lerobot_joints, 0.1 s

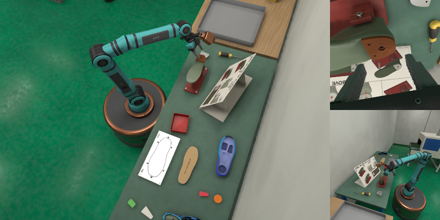R joints -38 -15 111 -24 63 51, 521 260 203, 51 -5 -86, 10 99 0, 67. Base. Camera 750 -811 1588, -21 38 -90, 95 31 -9
{"j1.pos": -38.1, "j2.pos": -15.1, "j3.pos": 110.9, "j4.pos": -23.7, "j5.pos": 62.9, "j6.pos": 50.9, "grip.pos": 61, "forward.pos": 0.0, "left.pos": 0.0, "turn_left.pos": 0.0}

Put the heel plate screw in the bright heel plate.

{"j1.pos": -38.1, "j2.pos": -15.5, "j3.pos": 111.5, "j4.pos": -24.8, "j5.pos": 62.3, "j6.pos": 51.4, "grip.pos": 61, "forward.pos": 0.0, "left.pos": 0.0, "turn_left.pos": 0.0}
